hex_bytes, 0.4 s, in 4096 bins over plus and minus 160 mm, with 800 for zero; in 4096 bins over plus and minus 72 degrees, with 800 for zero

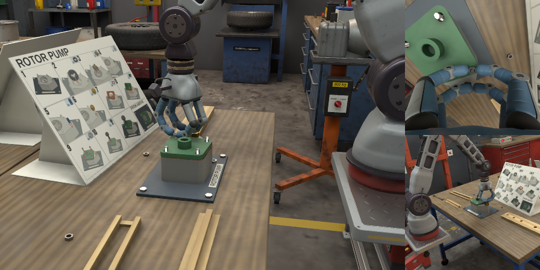R -48 330 898, -1 100 1, -78 -1 63, 12, tips 18 -14 130, 18 14 130, -18 8 128, -18 -8 128. Base. Camera 405, 0 34 94, 100 -1 0

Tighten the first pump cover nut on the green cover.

82689B8017FB80C3B4E2A8007DB8028007FE7FE80083680C8007BE810800800800
